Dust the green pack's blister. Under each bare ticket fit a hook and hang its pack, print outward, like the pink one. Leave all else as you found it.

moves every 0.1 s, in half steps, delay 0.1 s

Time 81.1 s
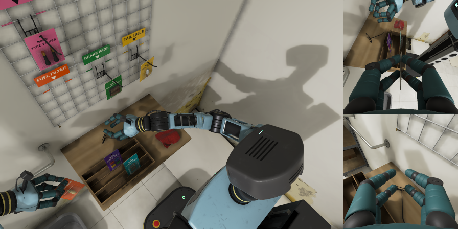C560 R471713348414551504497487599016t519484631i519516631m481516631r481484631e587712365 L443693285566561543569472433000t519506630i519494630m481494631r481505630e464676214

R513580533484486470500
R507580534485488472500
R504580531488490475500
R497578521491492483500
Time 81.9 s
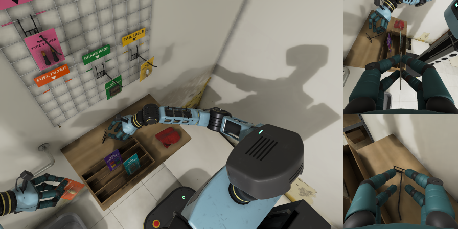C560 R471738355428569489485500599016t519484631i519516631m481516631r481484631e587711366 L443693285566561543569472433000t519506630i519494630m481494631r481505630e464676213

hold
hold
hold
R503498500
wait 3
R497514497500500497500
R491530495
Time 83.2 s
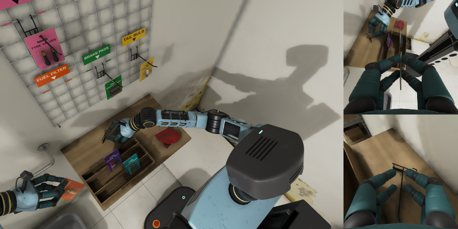C560 R469745355429570489485501599016t519484631i519516631m481516631r481484631e585712364 L443693285566561543569472433000t519506630i519494630m481494631r481505630e464676213

R499516499
R500510500
R500506500
hold
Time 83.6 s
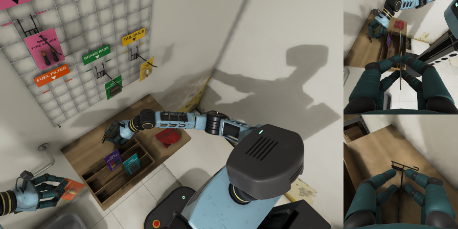C560 R468748355429570489485500599016t519484631i519516631m481516631r481484631e584713363 L443693285566561543569472433000t519506630i519494630m481494631r481505630e464676213

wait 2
Rt500504500i500495500m500496500r500504500
hold
Rt500504500m500496500r500504500
Rt500504500i500495500m500496500r500504500
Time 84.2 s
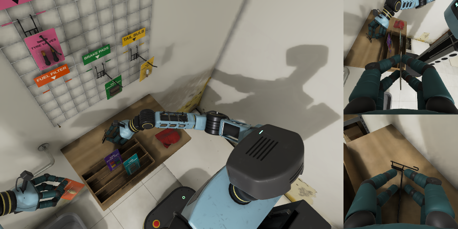C560 R468749355429570489485500599011t519487631i519513631m481514631r481486631e584713363 L443693285566561543569472433000t519506630i519494630m481494631r481505630e464676213

Rt500504500i500495500m500496500r500504500
Rt500504500i500495500m500495500r500504500
Rt500504500i500495500m500495500r500504500
Rt500504500i500496500m500495500r500505500
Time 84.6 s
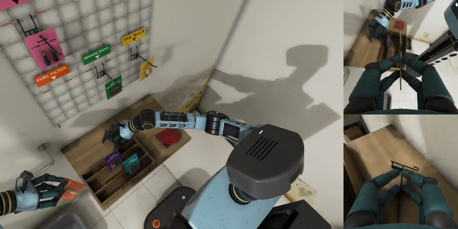C560 R468749355429570489485500599001t519491631i519508631m481510631r481491631e584713363 L443693285566561543569472433000t519506630i519494630m481494631r481505630e464676213

Rt500501500i500498499m500498499r500502499
Rt500503498i500494497m500494497r500506497
Rt500502498i500496497m500495497r500504497
Ri500496498r500504498
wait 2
R504476498
R506454500503500500500
R510436504513496498500
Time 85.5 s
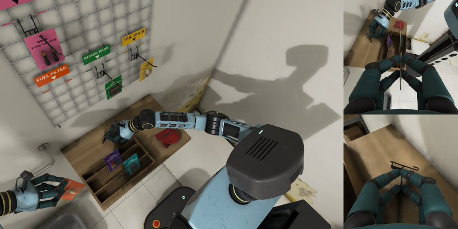C560 R468748355429570489485501599000t519493630i519506630m481509631r481492631e584713363 L443693285566561543569472433000t519506630i519494630m481494631r481505630e464676213

R519436506525488496500
R527444512541482494500
R535454515552476493500
R539462517556472492500
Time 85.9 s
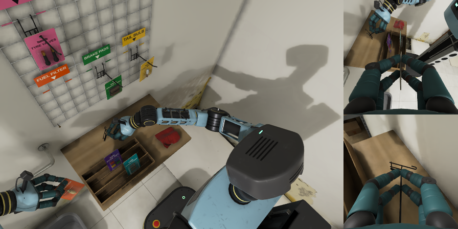C560 R470738356431572494481489598000t519493630i519506630m481509631r481492631e584709366 L443693285566561543569472433000t519506630i519494630m481494631r481505630e464676213

R539468517556472489500e509464535
R537472515555472488500e506462532
R535474515552474485500 Lm500523485r500481489
R535478515549474485500
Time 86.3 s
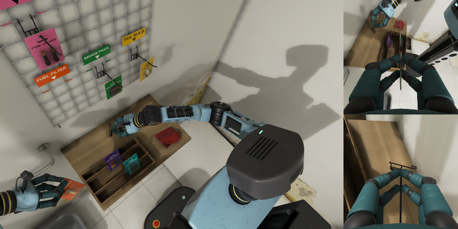C560 R476733359435575507465461585000t519493630i519506630m481509631r481492631e586704372 L443693285566561543569472433000t519506630i519494630m481494631r481505630e464676213

R535480515547474484500
R535482515546474482500
R536484514546474480500
R536486517547472478500
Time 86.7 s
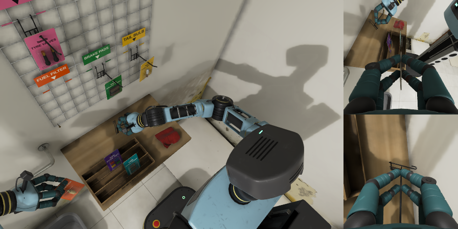C560 R482730361439577519449444565000t519493630i519506630m481509631r481492631e587699376 L443693285566561543569472433000t519506630i519494630m481494630r481506630e464676213

R537488515548472474500
R537490515548470474500
R537490515547472472500
R536494517545472471500e495462514
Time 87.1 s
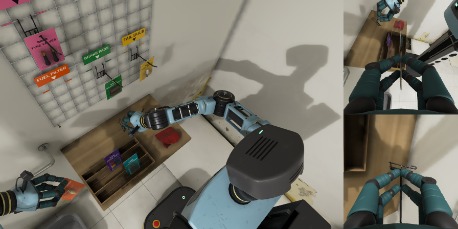C560 R487728364446578531433437539000t519493630i519506630m481509631r481492631e587694378 L443693285566561543569472433000t519506630i519494630m481494630r481506630e464676213

R536496517544474470500
R535498515540474469500
R535500515538474467500
R535502515538474467500
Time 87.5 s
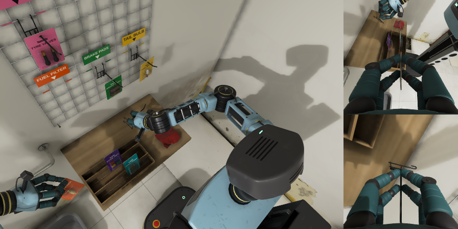C560 R493727367453577543419443512000t519493630i519506630m481509631r481492631e587688381 L443693285566561543569472433000t519506630i519494630m481494630r481506630e464676214

R535506515538474464500
R537508515538474462500
R536510517536474460500
R537512515538474459500
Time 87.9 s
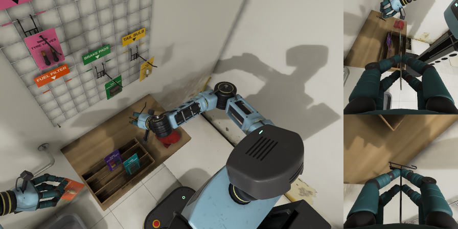C560 R499728370460575553409460488000t519493630i519506630m481509631r481492631e586684381 L443693285566561543569472433000t519506630i519494630m481494630r481506630e464676214

R536514517536474457500
R536516517533476457500e483474498
R535518515532476456500t500501499e486480498
R535522515529478456500e484480496
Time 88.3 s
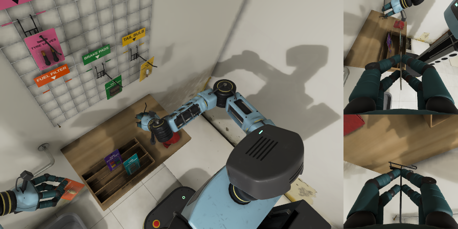C560 R505730373469571563406487468000t519493630i519506630m481509631r481492631e584681382 L443693285566561543569472433000t519506630i519494630m481494630r481506630e464676214

R533528514528480458500i500497499
R527544512520484467500t500502500
R520558508513490477500
R513548504
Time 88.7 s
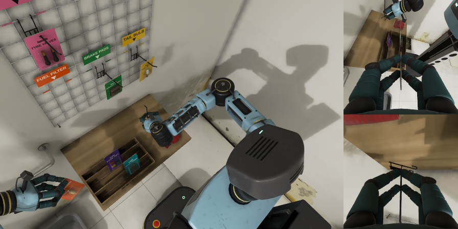C560 R510735376477567571411515457000t519492630i519506630m481509631r481492631e582679381 L443693285566561543569472433000t519506630i519494630m481494630r481506630e464676213

R507528501504498496500
Rt500502499
hold
hold
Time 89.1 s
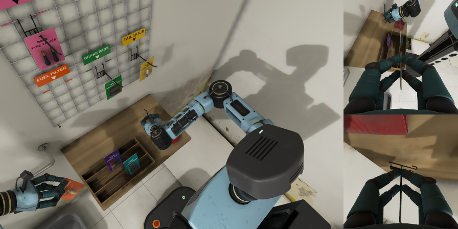C560 R511741376479566572413521456000t519493631i519506631m481509631r481492631e581681380 L443693285566561543569472433000t519506630i519494630m481494630r481506630e464676213

hold
hold
R501510501496502504500
R500518503492504509500
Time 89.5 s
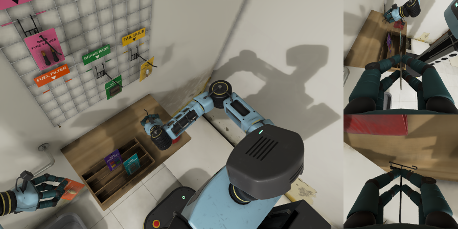C560 R511741376479566572413521456000t519493630i519506631m481509631r481492631e581681380 L443693285566561543569472433000t519506630i519494630m481494630r481506630e464676213

R500524503
R501520501496502507500
R503516500
hold
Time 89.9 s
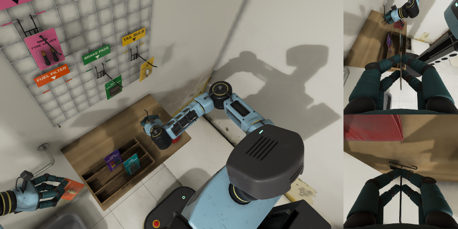C560 R511744377478567570411516457000t519493630i519506631m481509631r481492631e582683380 L443693285566561543569472433000t519506630i519494630m481494630r481506630e464676213

R503504500t500499500i500500499m500499499r500501499
Rt500495500i500506500m500504500r500496500
Rt500492500i500510500m500507500r500493500
Rt500493501i500509501m500507501r500492501
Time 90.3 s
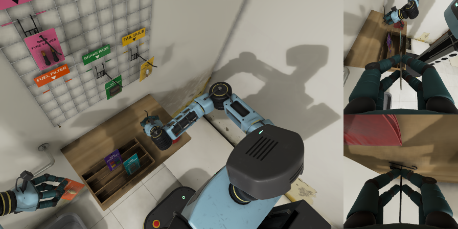C560 R511746376477567570411515457000t519491630i519507630m481510631r481491631e582684380 L443693285566561543569472433000t519506630i519494630m481494630r481506630e464676213

Rr500495501
R503498497m500502500
R504494493r500499500
R506490487t500495500i500506500m500505500r500495500
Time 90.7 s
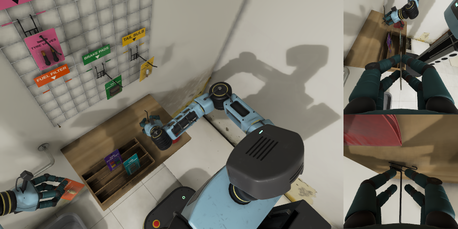C560 R511746376477567570411515457015t519484631i519515631m481516631r481484631e582684380 L443693285566561543569472433000t519506630i519494630m481494630r481506630e464676213

R510482477t500490500i500510500m500510500r500490500
R514474470499500501500
R519472474488504510500
R525472482473510521500
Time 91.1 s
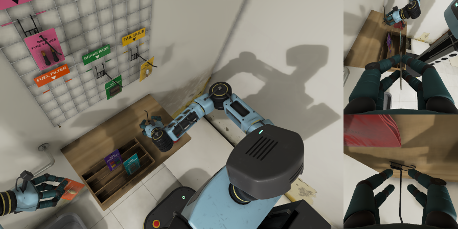C560 R512743373477567570411515457031t519476631i519523631m481523631r481477631e582683380 L443693285566561543569472433000t519506630i519494630m481494630r481506630e464676213

R529474492460514531500e569494531
R532476497453518536500
R530476503452520535500
R527478506449520532500
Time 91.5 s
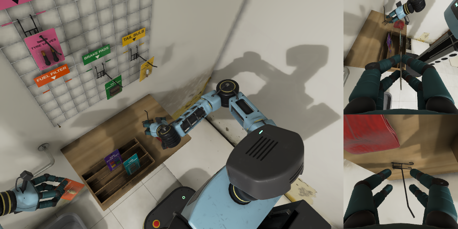C560 R516739371471575559408494462035t519474631i519526631m481526631r481474631e591683384 L443693285566561543569472433000t519506630i519494630m481494630r481506630e464676213

R523478510450520531500
R522480515452520526500
R519482518451520523500
R516482521453520522500
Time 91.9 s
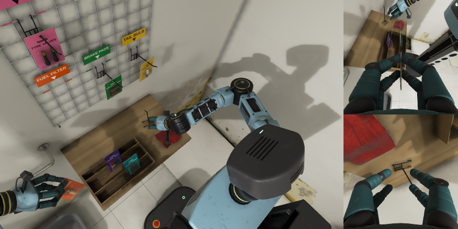C560 R519736371463584540407469478035t519474631i519526631m481526631r481474631e606683387 L443693285566561543569472433000t519506630i519494630m481494630r481506630e464676213

R514484523450522519500
R511484526450522516500
R510486531448524515500
R509486532447524514500
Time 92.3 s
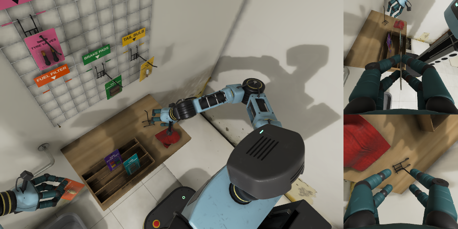C560 R521734375457588521410456500035t519474631i519526631m481526631r481474631e617682388 L443693285566561543569472433000t519506630i519494630m481494630r481506630e464676214

R506486535445524512500
R506486535445524510500
R504488537448522507500e521496498
R503488535448522504500e508496500
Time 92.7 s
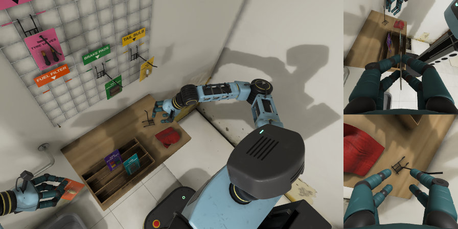C560 R522732379453588500415454526035t519474631i519526631m481526631r481474631e624681387 L443693285566561543569472433000t519506630i519494630m481494630r481506630e464676214

R502490534448520501500
R502490534446520500500
R499490534446520497500
R499490534446522494500
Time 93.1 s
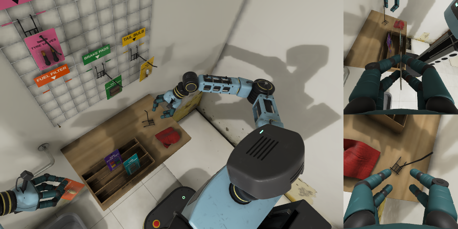C560 R522730385450584480420465548035t519474631i519526631m481526631r481474631e625681387 L443693285566561543569472433000t519506630i519494630m481494630r481506630e464676214

R497490536444520493500
R496492531444520490500
R491498524449518488500
R482508511456514489500
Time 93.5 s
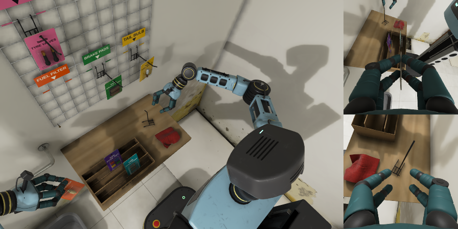C560 R521728390450577460426486565035t519474631i519526631m481526631r481474631e621684387 L443693286566561543569472433000t519506630i519494630m481494630r481506630e464676213

R473524488469510493500
R466534472
R475530471
hold
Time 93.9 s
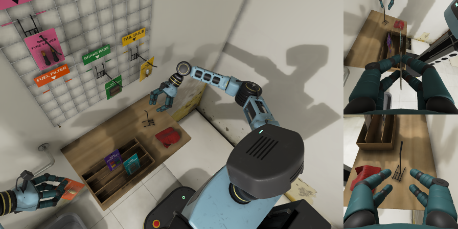C560 R517731390451569447430505571035t519474631i519526631m481526631r481474631e614687386 L443693286566561543569472433000t519506630i519494630m481494630r481506630e464676213

hold
R501500499500500500500 Lt500487494m500522486r500480488
hold
hold
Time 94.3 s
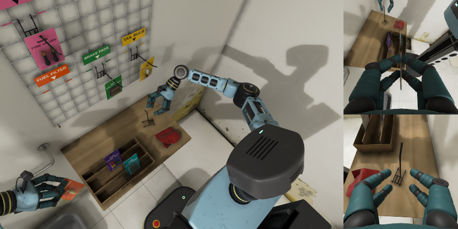C560 R515733388451569447430505571035t519474631i519526631m481526631r481474631e613688386 L443693285566561543569472433000t519506630i519494630m481494630r481506630e464676213

hold
R492510488t500506500i500489500m500489500r500506500
R483520477
R475530469t500506500i500494500m500495500r500506500
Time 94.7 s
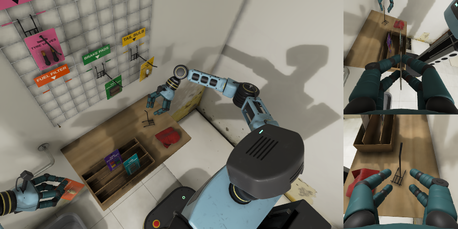C560 R515733388451569447430505571032t519475631i519524631m481524631r481475631e612688386 L443693285566561543569472433000t519506630i519494630m481494630r481506630e464676213

R472532466t500506500i500496500m500496500r500506500e474510495
R473530467501500499500t500502499i500498499r500502499
R476528470t500505499i500492498m500492498r500507498
R481522477t500501500i500499500m500499500r500501500
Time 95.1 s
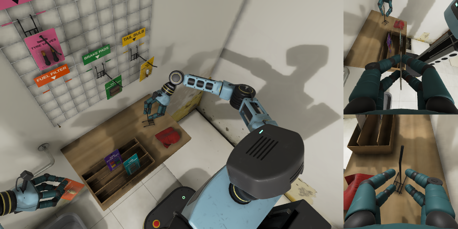C560 R510739382451570447430505571017t519483631i519516631m481516631r481482631e609690385 L443693285566561543569472433000t519506630i519494630m481494630r481506630e464676213

R486518482t500504499i500496498m500496498r500505498
Rt500500501i500503501m500502501r500500501
hold
Ri500503501
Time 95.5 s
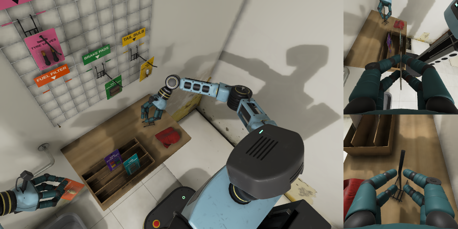C560 R507742379452570447430505571010t519486631i519512630m481513630r481486630e606692384 L443693285566561543569472433000t519506630i519494630m481494630r481506630e464676213

Rt500506499i500496500m500496500r500504500
Rt500506499m500495500r500505500
Rt500506500m500495500r500505500
R501498499t500504500i500496500m500495500r500505500
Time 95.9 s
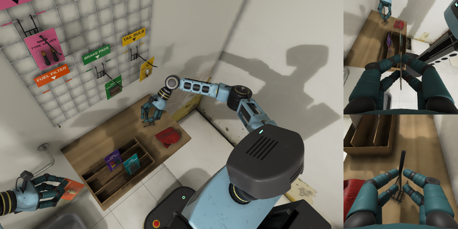C560 R507742379452570447430505571005t519490631i519511631m481511631r481488631e606692384 L443693285566561543569472433000t519506630i519494630m481494630r481506630e464676213

Rt500505500i500496500m500495500r500505500
Rt500504500i500496500m500495500r500505500
Rt500503500i500496500m500500499r500500499
Rt500502499i500497499m500495498r500505498
